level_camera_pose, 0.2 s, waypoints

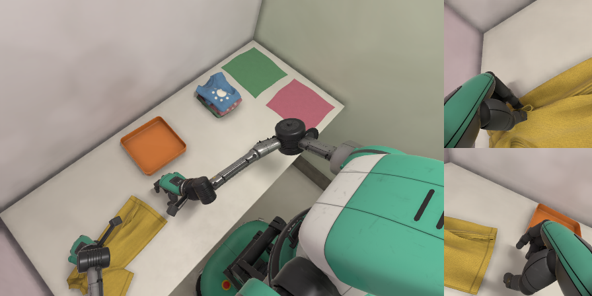R -115 893 268, -26 95 -16, -71 -7 70, 29, tips 15 16 124, 15 78 125, 7 43 74, -10 40 66, -22 39 60. L -307 929 97, 14 99 -6, 90 -15 -40, 0, tips 15 -40 125, 16 -54 126, 7 -45 63, -10 -43 56, -22 -42 51. Base. Camera 992, 9 88 46, 100 -10 0
R471723317474595484429493570029t500500500i500500500m500500500r500500500l500500500 L423732274514599494590485460000t500500500i500500500m500500500r500500500l500500500 B500500500

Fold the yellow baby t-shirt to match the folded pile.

L422732275514599494590485459000t504466483i507533482
